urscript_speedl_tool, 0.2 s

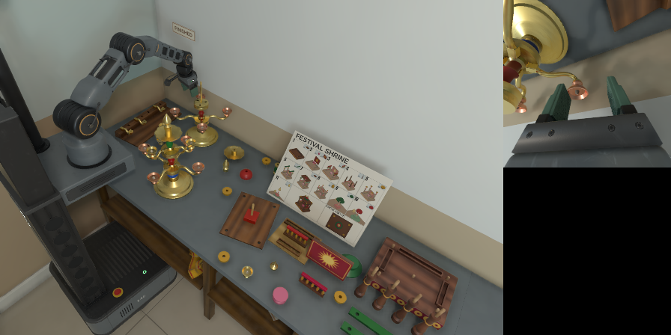R -224 921 1454, 14 98 13, -67 0 74, 61. Base. Camera 1879, 7 70 71, 100 -9 0

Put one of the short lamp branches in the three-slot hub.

speedl(in_tool([0.136, 0.092, -0.029, 0.08, 0.47, 0.55]), a=5)
rq_move(90)
set_base([0.000, 0.000, 0.00])
